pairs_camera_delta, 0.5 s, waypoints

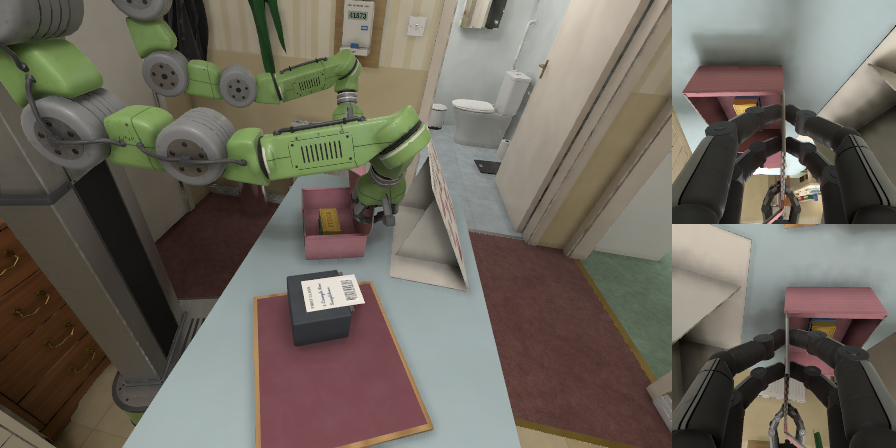R 81 -27 679, -5 41 91, -99 9 -10, 0, tips 18 -3 145, 18 10 144, -18 8 144, -18 -5 143. L 43 -206 911, 6 98 18, 99 -8 10, 0, tips 18 5 146, 18 -7 146, -18 -7 146, -18 6 146. Base. Camera 553, 6 -79 -61

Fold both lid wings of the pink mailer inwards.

R: position x=-8 y=+0 z=-1 rotation rx=+0.2 ry=+9.5 rz=+7.7 thumb thumb_x=+0 thumb_y=+19 thumb_z=-12 index index_x=+0 index_y=-27 index_z=-16 middle middle_x=+0 middle_y=-25 middle_z=-15 ring ring_x=+0 ring_y=+23 ring_z=-14 | L: position x=-8 y=+1 z=-2 rotation rx=-0.6 ry=-9.4 rz=-7.7 grip=+1 thumb thumb_x=+0 thumb_y=-22 thumb_z=-14 index index_x=+0 index_y=+33 index_z=-21 middle middle_x=+0 middle_y=+32 middle_z=-21 ring ring_x=+0 ring_y=-31 ring_z=-21 | base forward=+0 left=+0 turn_left=+0.0
